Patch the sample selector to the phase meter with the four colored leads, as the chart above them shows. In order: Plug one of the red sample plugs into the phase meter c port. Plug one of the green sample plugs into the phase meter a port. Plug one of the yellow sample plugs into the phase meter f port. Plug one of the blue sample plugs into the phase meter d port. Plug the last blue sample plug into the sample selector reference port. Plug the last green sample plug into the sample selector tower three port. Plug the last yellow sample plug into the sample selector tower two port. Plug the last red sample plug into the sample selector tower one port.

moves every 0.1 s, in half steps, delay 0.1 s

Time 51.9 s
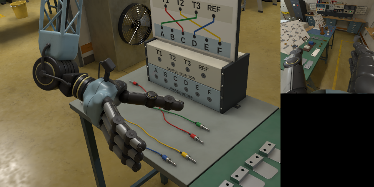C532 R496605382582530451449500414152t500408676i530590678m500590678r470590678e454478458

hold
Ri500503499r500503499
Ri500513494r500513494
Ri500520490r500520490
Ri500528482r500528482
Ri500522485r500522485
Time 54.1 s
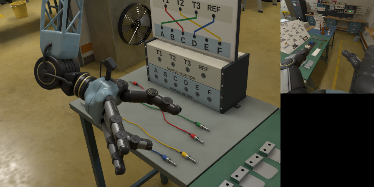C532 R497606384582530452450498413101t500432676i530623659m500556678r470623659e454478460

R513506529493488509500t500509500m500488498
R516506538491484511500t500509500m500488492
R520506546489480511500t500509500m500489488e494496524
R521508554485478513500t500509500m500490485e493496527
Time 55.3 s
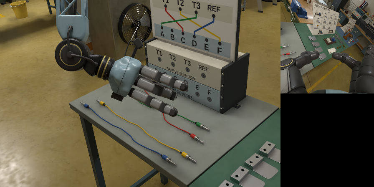C532 R509613428588547490517451414033t500467657i530623659m500523660r470623659e446476485

R504514605464450515500t500506501e473494554
R498516608464448515500t500505501e468494557
R491516610463446512500t500502500m500499499e466494557
R488514607461444510500t500503499i500500499m500495498r500500499e465492555
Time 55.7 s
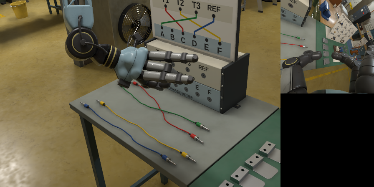C532 R509617451582556510551434445027t500473658i530623659m500523660r470623659e439476497

R484514607459442510500t500502500i500502498m500500501r500502498e460492556
R478514606457440508500t500501500i500502498m500498500r500502498e459492554
R472512604457438504500t500502500i500505496m500502501r500505496e457492554
R466512599459438504500e455494554
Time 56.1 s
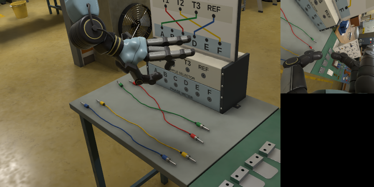C532 R504620474571566525569427496023t500474658i530622660m500521660r470622660e430474510

R463512593460438502500t500501500m500502500e453494552
R461512589460438500500i500501499r500501499e453494548
R460510583460438498500e451494548
R458508576460436496500e449494545
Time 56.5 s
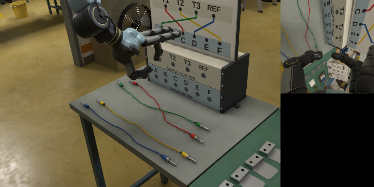C532 R496623494557575533558434549024t500475658i530625657m500522660r470625657e419473521

R455508570462436496500e450494541
R458506564464440495500e450494539
R460504560466442495500e450492537
R461502554469442493500e453494534
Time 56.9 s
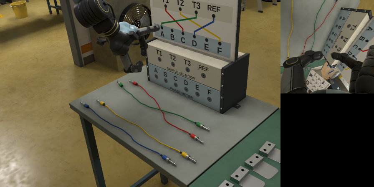C532 R486624508544583535523452584024t500475658i530625657m500523660r470625657e407473530

R461500549469444493500e453492530
R462500545471446493500e453496530
R466500539473448493500e455498528
R468498535475452494500e458494522
